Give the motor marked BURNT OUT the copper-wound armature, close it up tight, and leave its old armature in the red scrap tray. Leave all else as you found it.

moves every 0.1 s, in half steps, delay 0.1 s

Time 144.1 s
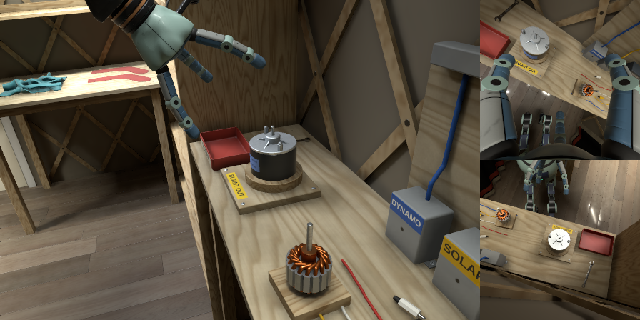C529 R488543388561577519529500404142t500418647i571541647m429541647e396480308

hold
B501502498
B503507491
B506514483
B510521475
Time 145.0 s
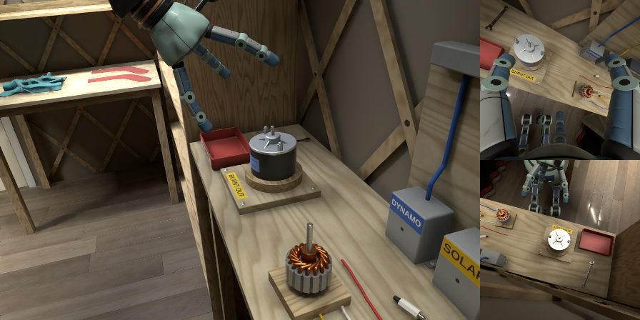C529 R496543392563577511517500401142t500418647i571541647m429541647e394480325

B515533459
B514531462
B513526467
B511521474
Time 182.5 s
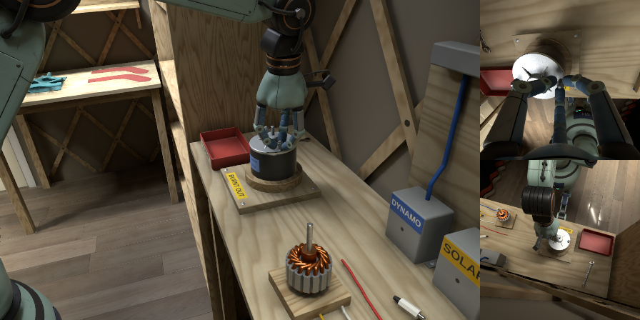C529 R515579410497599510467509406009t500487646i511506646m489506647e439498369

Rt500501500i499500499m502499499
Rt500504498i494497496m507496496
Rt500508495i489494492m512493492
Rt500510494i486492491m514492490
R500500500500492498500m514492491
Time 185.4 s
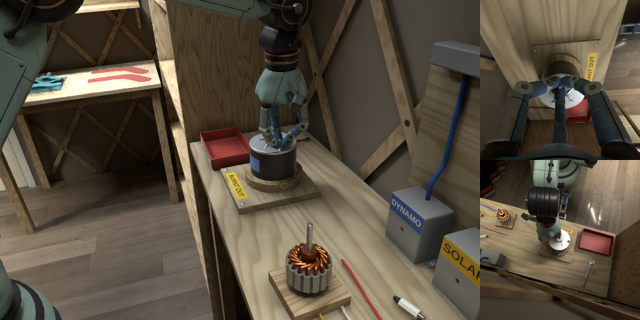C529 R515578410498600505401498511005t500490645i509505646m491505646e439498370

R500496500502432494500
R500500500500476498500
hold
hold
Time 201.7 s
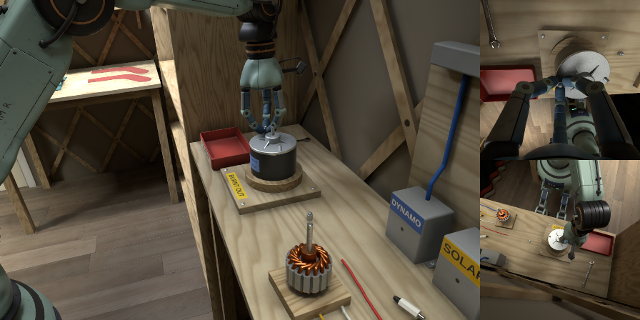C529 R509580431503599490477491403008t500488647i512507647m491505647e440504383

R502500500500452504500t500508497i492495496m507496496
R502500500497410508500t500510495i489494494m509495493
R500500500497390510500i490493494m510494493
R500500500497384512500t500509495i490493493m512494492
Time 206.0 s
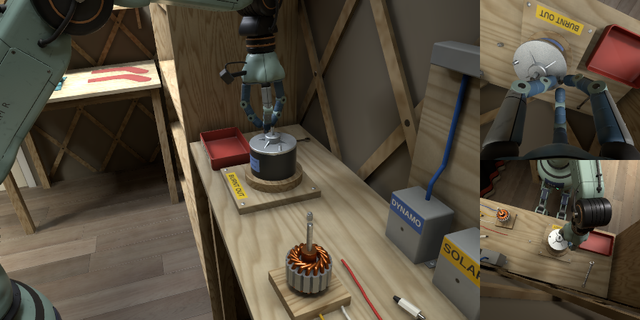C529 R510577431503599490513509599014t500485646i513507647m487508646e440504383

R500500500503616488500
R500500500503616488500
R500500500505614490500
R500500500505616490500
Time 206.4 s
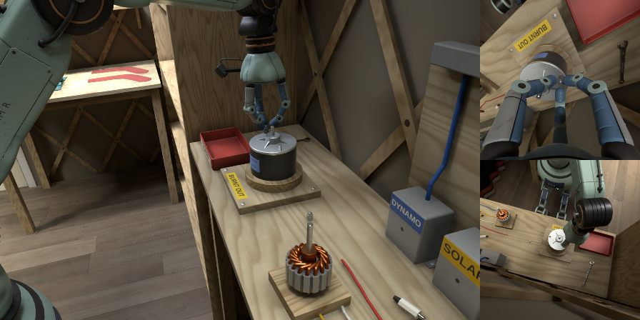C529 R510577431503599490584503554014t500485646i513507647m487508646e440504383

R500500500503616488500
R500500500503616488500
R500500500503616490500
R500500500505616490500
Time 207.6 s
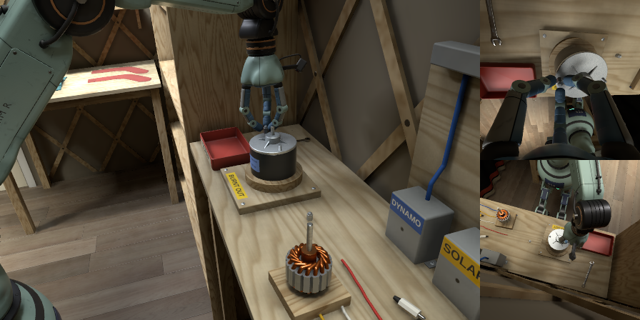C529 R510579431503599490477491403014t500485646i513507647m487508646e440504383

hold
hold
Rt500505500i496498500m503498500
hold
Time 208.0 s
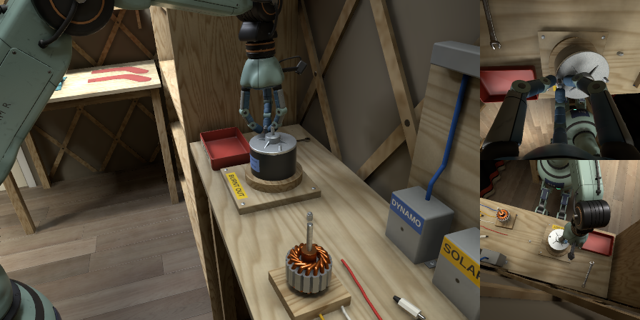C529 R510579431503599490476491403014t500485646i513507647m487508646e440504383

R500502500t500505500i496498500m503498500
Rt500501500i495497500m504498500
Rt500499500i500500499m502499500
Rt500504498i494497497m504497498
Rt500509495i489494493m509494494
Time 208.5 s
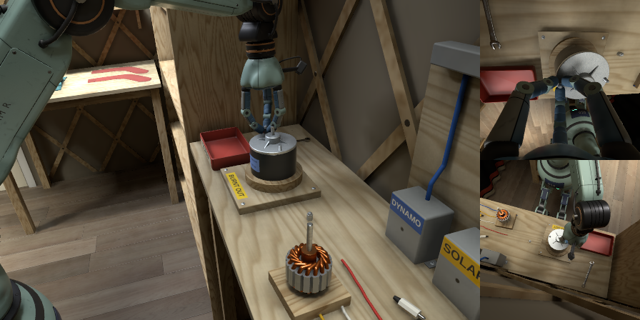C529 R510580431503599490476491403007t500489647i510506647m490506647e440504383

Rt500512494i486492491m513492492
Rt500508496i490494494m508495495
Rt500507497
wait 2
R500500500500492502500
R500498500498452506500
R500498500497410508500
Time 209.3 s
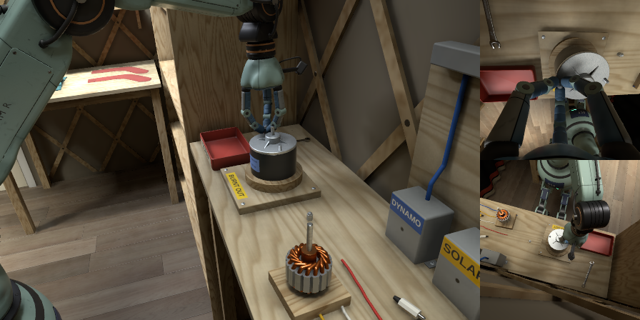C529 R510580431503599490483491402005t500490646i509505646m490505646e441504383

R500498500497390510500
R500498498497384510500t500509496i490493494m511494494
R500498500497384510500t500510495i488492493m512494493
R500498500497386512500t500511494i488492492m513494492
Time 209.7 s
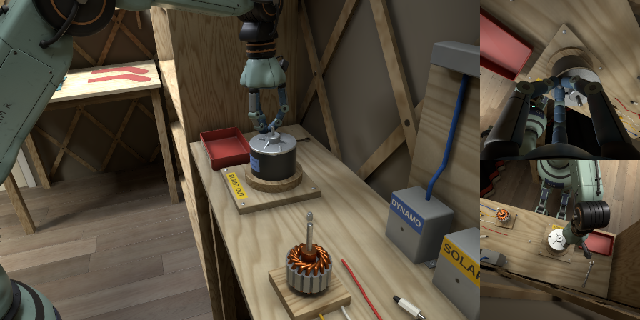C529 R510580431503599490561490421005t500490646i509505646m490505646e440504383

R500498500495384512500
R500498498495384510500
R500498498497384510500
R500498498497384512500
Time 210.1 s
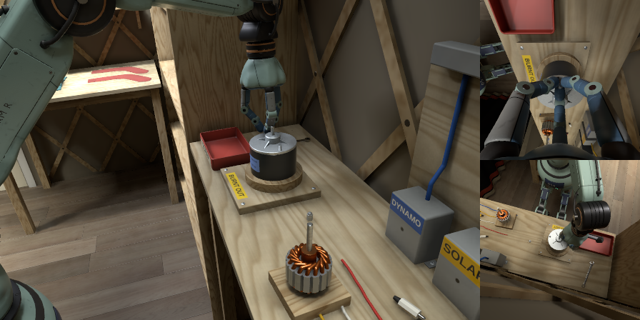C529 R510580431503599490600496496005t500490646i509505646m490505646e440504383

R500498500497386512500
R500498500497384510500
R500498500497382510500
R500498500495384510500
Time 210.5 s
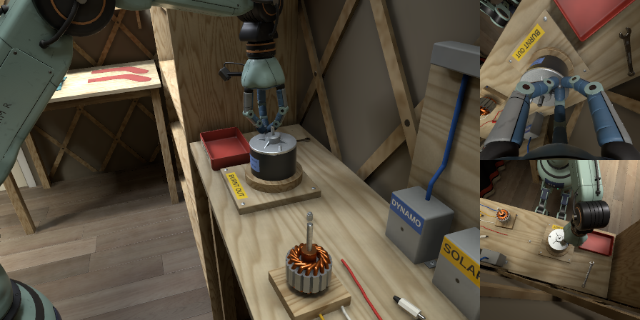C529 R510580431503599490575504566005t500490646i509505646m490505646e440504383

R502498500495386510500i489491493
R500498500497386512500
R500498500497384512500
R500498500497382510500
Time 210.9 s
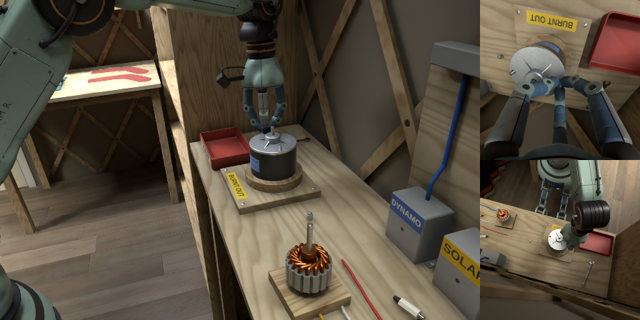C529 R510579431503599490487510599005t500490646i509505646m491505646e441504383

R500498500497384510500
R500498500495384510500
R500498500495384510500
R500498500497384510500
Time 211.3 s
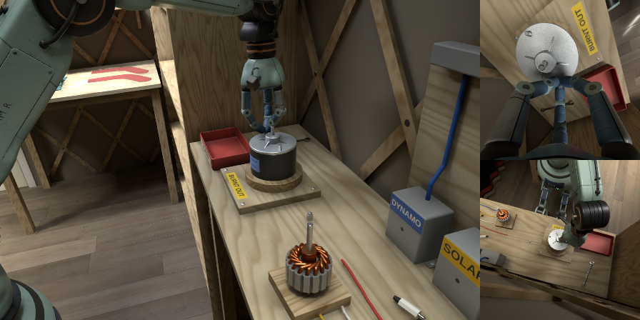C529 R510579431503599490416508553005t500490646i509505646m491505645e440504383

R500498500497384510500
R500498500497392510500
R500498500498432506500
hold
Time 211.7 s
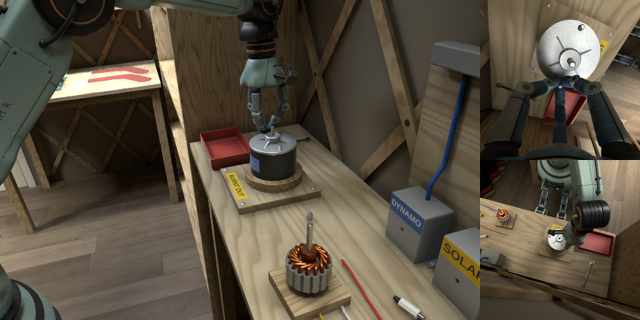C529 R510579431503599490403500477005t500490646i509505646m491505645e440504383

R500498500500496500500t500509496i490493494m510495495
Rt500507496i492494495m507496496
hold
Rt500506497i494495496m506497497
R500494500t500502499i498498499m502499499
R500488500500508500500t500499500i501501500m499500500
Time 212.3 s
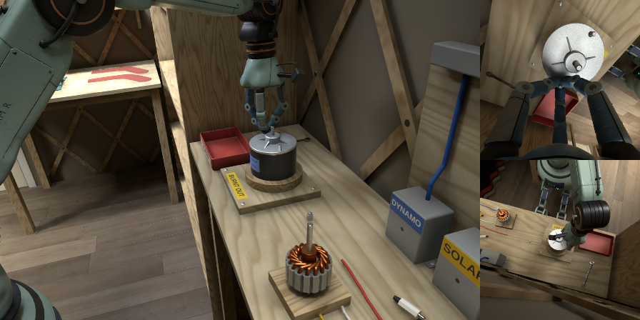C529 R510579431503599490404500472006t500489646i510505647m490506646e440504383

R500486500500548496500t500497500i503502500m498501500
R498488500503590492500t500496500m497502500
R498496500503610490500i503502500m498501500
R500498500503616490500
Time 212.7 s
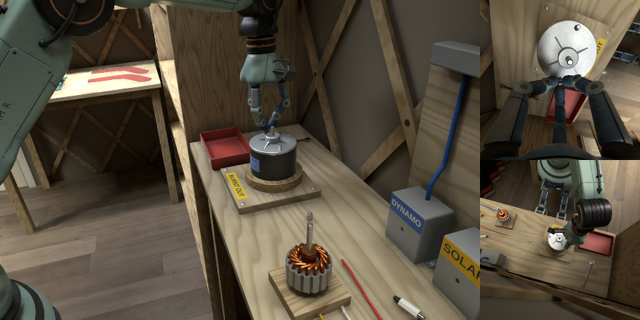C529 R510577431503599490401505516012t500486646i512507647m488507646e440504383

R500500500503618488500t500499500m499500500
R500500500503618488500
R500500500503616490500
R500500500503614490500
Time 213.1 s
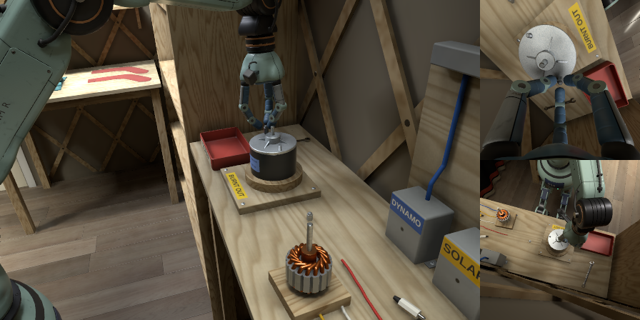C529 R510577431503599490450510586014t500485646i514507647m487507646e440504383

R500500500503618488500
R500500500505618488500
R500500500505616490500
R500500500503614490500
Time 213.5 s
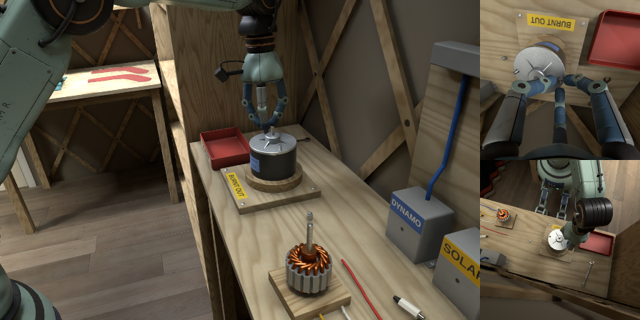C529 R510577431503599490534508594015t500485646i514508647m487507646e440504383

R500500500503616490500
R500500500503616488500
R500500500503616488500
R500500500505616490500
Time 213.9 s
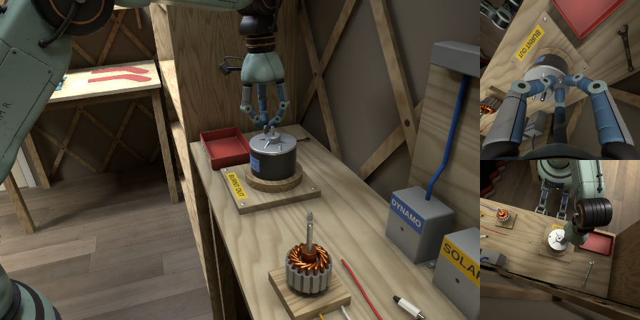C529 R510577431503599490594501534015t500485646i514508647m487507646e440504383

R500500500505616490500
R502500500503614488500
R500500500503616488500
R500500500503616490500
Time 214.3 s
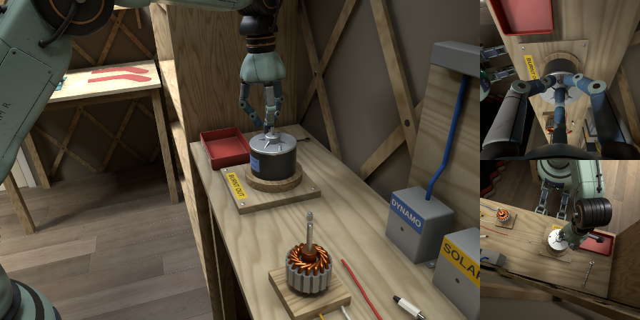C529 R510577431503599490587492450015t500485646i514508647m487507646e440504383

R500500500503616490500
R500502500503616488500
R500506500503614488500
R500508500503606490500
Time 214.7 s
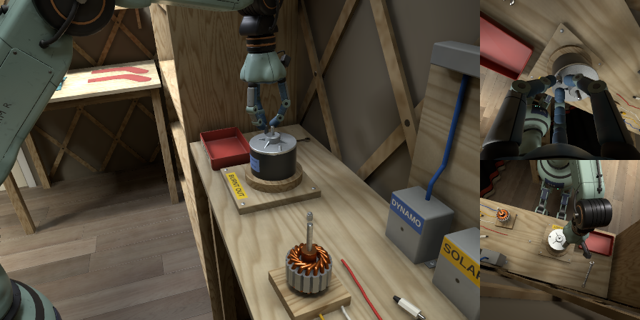C529 R510577431503599490527489404015t500485646i514508647m487507646e440504383

R500512500502566494500
R500512500500524498500
R500506500500504500500
hold
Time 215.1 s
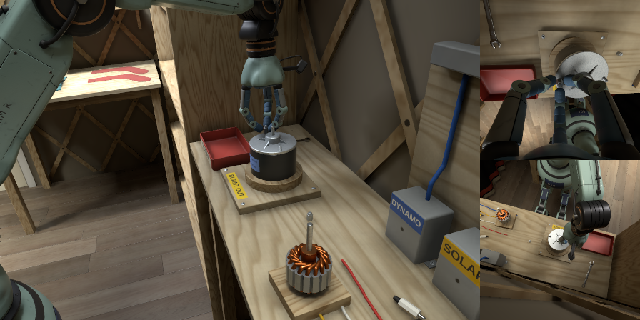C529 R510579431503599490476491403015t500485646i514508647m487507646e441505383

hold
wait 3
R500502500
hold
hold
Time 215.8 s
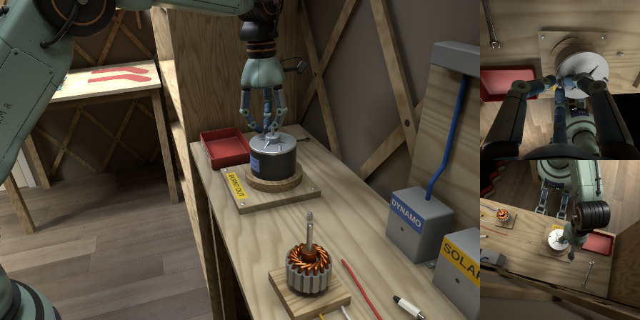C529 R510579431503599490476491403015t500485646i514508647m487507646e441505383

hold
Rt500505500i496498500m504498500
hold
Rt500505500i495498500
Rt500501500i495497500m502499500
Rt500502499i497499499m502499499
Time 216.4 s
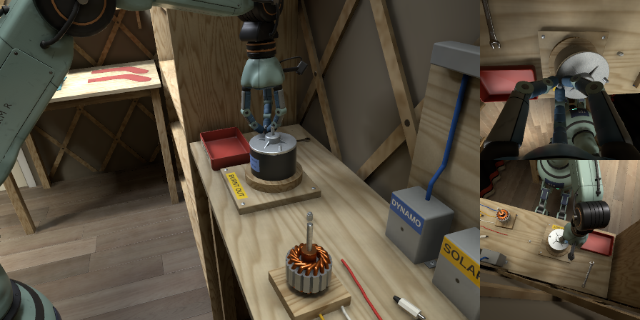C529 R510579431503599490476491403008t500488647i510506648m489506647e441505383

Rt500506497i493496495m508496496
Rt500508496i490494493m510494494
hold
R500500500500474502500i491495495
R500500500498428506500
R500498500497398508500
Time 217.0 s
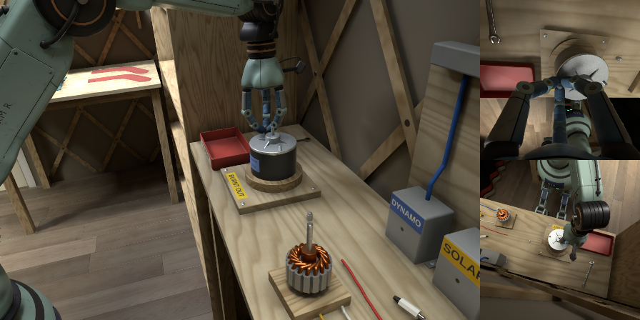C529 R510580431503599490501490401005t500490646i509506646m490505646e441504383

R500498500497388510500t500508496i490494494m510495494
R500500500497384512500t500509495i489493493m512494493
R500500500497384512500t500510494i488492492m513493492
R500498500497384510500t500510495
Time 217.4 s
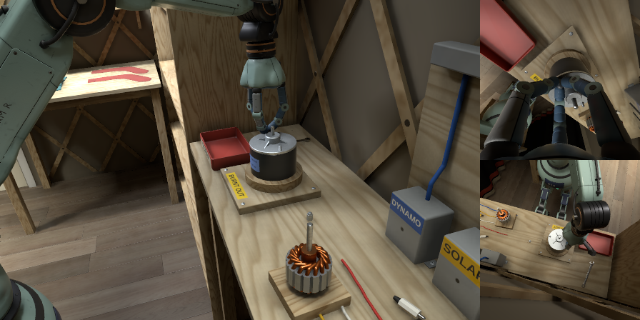C529 R510580431503599490577492437005t500490646i509505646m490505646e441504383

R500498500497386510500
R500498500495384510500
R500498500495384510500
R500498500497386512500
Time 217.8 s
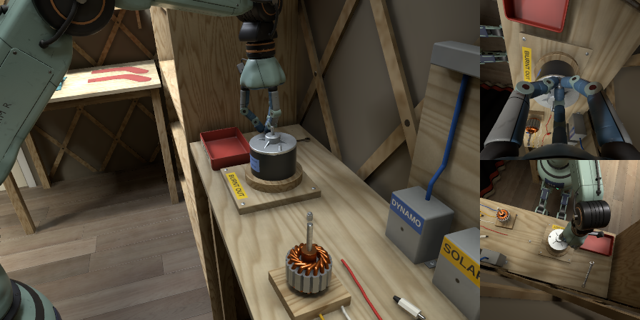C529 R510579431503599490600497507005t500490646i508505646m490505646e440504383

R500498498497384512500
R500498500497382510500
R500498500495384510500
R500498500495384512500
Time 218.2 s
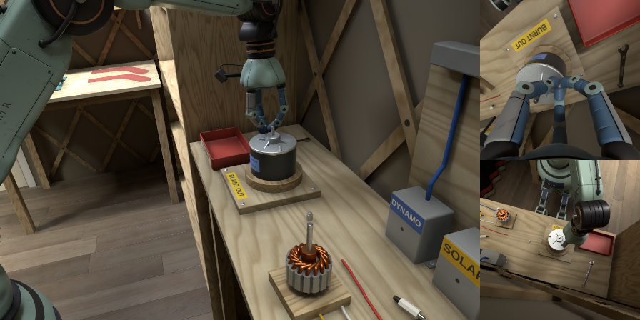C529 R510579431503599490549507587005t500489646i509505646m490504646e440504383

R500498500495386512500i489492493m514494492
R500498500497384510500
R500498500497382510500
R500498500497382510500
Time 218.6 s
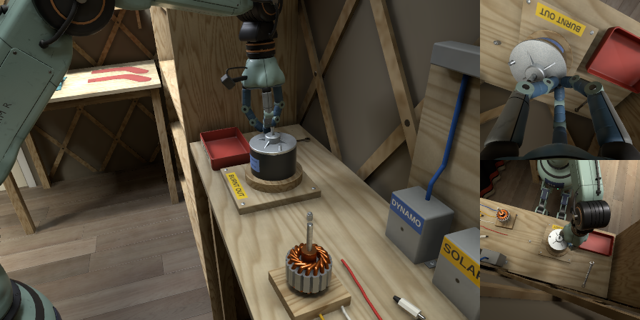C529 R510579431503599490465510593005t500489646i509505646m490505646e440504383

R500498500497386510500
R500498500495386510500
R500498500495382512500
R500498500495384512500
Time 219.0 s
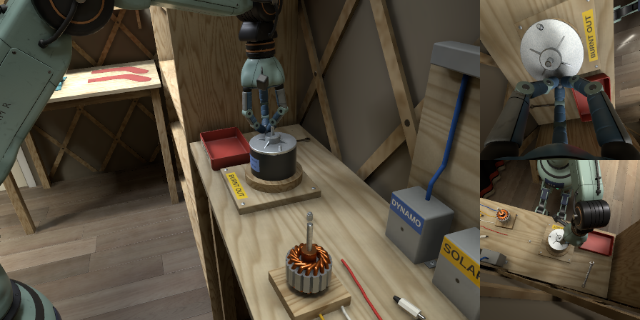C529 R510579431503599490406506533005t500489646i509505646m491505646e440504383

R500498500497386510500t500511494m512494493
R500498500497410508500
R500498500500456504500
Rt500509495i491493494m510495494
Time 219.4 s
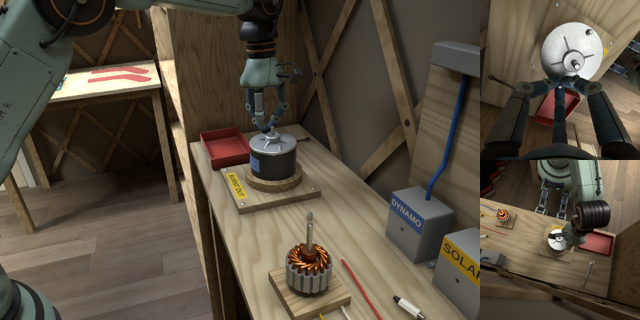C529 R510579431503599490404500472005t500490646i509505646m491505646e440504383

Rt500508496i492494495m508496496
hold
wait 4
R500492500t500504498i496497498m504498498
R500488500500506500500t500501500i499500500m501500500
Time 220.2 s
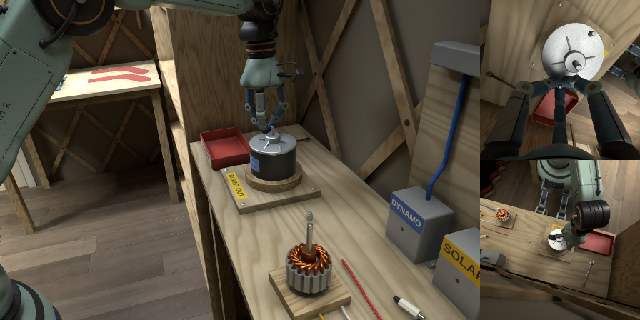C529 R510579431503599490404500472005t500490646i510505646m491505646e440504383

R498486500500548496500t500498500i502501500m498501500
R498488500503592492500t500496500i503502500m497501500
R500494500503610490500i503502500
R500498500503616488500m498501500
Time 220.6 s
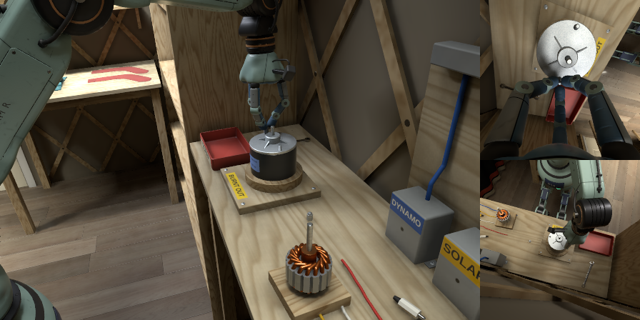C529 R510577431503600490402505517010t500487646i512506647m488506646e440504383

R500500500503616488500i501501500m499501500
R500500500503616490500t500499500
R500500500503616490500
R500500500503616490500
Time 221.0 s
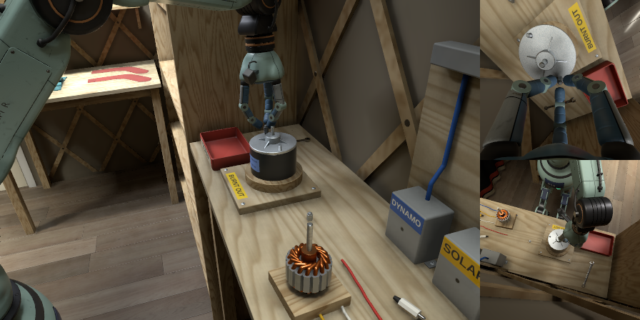C529 R510576431503599490450510586014t500485647i513507647m487507646e440504383

R500500500505616490500
R500500500505616488500
R500500500503616488500
R500500500503616490500
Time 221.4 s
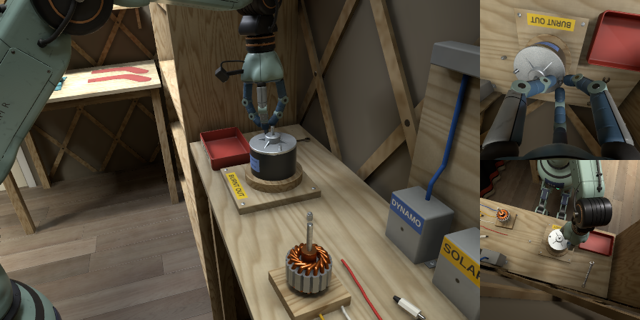C529 R510576431504599490534508594014t500485647i513507647m487507646e440504383

R500500500503616490500
R500500500503616490500
R500500500505616488500
R502500500505616488500
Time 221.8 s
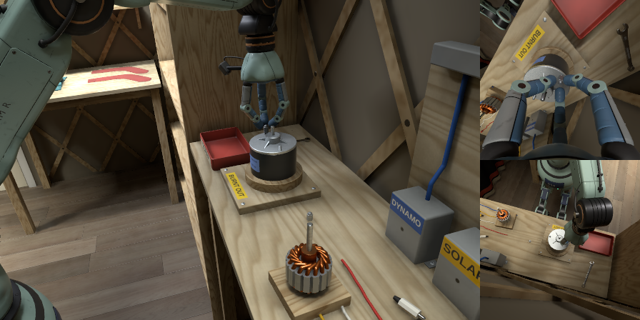C529 R510576431503599490594501534014t500485647i513507647m487507646e440504383

R500500500503614490500
R500500500503614490500
R500500500503614488500
R500500498503614488500
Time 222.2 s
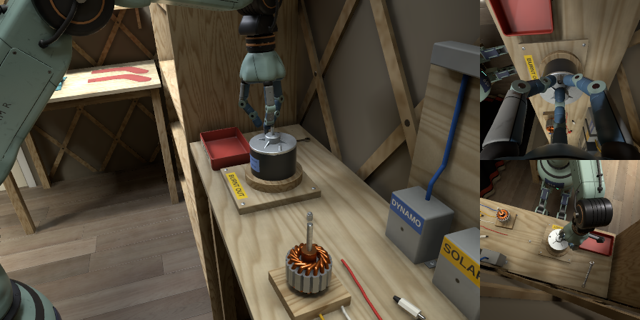C529 R510576431503599490586492450014t500485647i513507647m487507646e440504383

R500500500505616490500
R500502500505616490500
R500506500503616488500
R500508500503608490500
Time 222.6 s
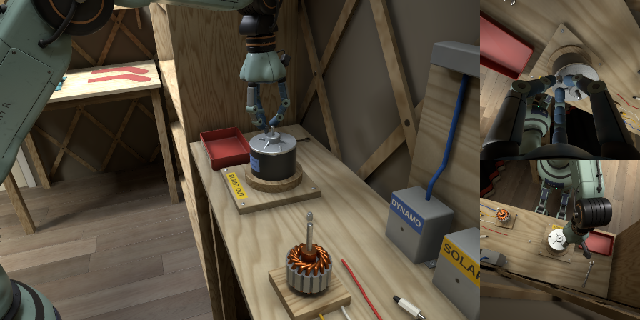C529 R510577431503599490517490402014t500485647i513507647m487507646e440504383

R500510500502568494500
R500512500500522498500
hold
hold
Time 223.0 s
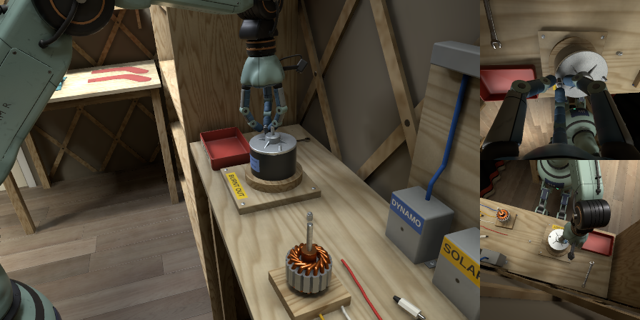C529 R510579431503599490476491403014t500485647i513507647m487507646e440504383

hold
R500500500t500505500i495498500m504498500
hold
R500502500t500505500i495497500m504498500
Rt500501500i499499500m504498500
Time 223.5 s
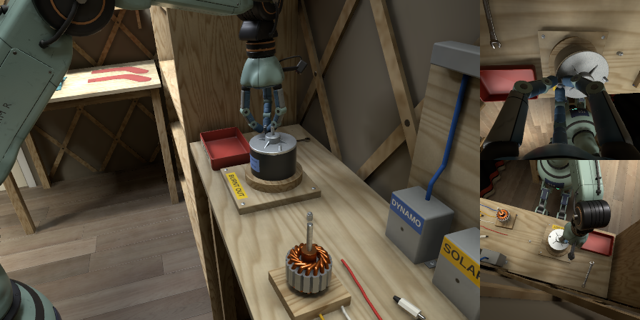C529 R510579431503599490476491403008t500488647i510506647m489506647e440504383

Rt500503498i496497497m503498498
Rt500507496i490494494m508495495
Rt500510495i487492492m511493493
Rt500508496i489494494m509495494
Rt500507497m509495495
hold
Ri490494494
hold
R500500500500494500500
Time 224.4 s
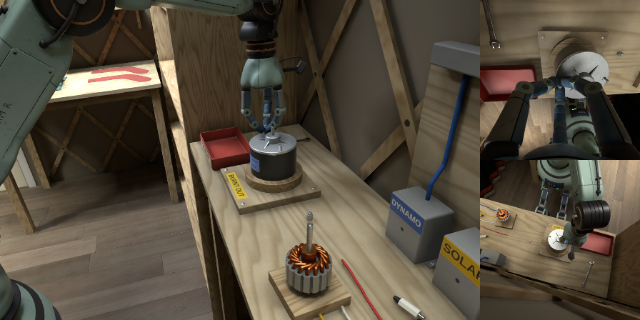C529 R510579431503599490477491403005t500489646i509505647m491505646e440504383

R500498500500456504500
R500498500501414508500
R500498500501392510500
R500498500501390508500t500509495i489493493m511494493
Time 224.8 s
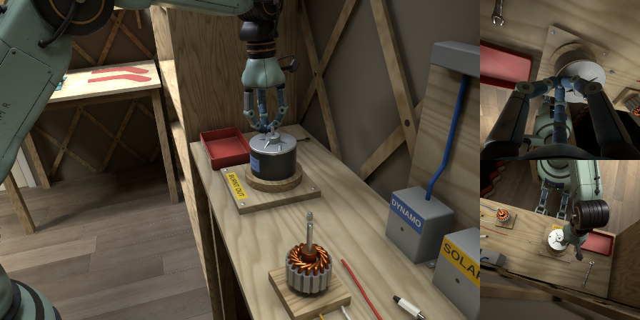C529 R510579431503600492530491405005t500489646i509506647m490505646e440504382

R500498500501390508500t500510495i487492492m513493492
R500498498501390508500
R500498498502392506500i487491492m514493492
R500498500500388506500
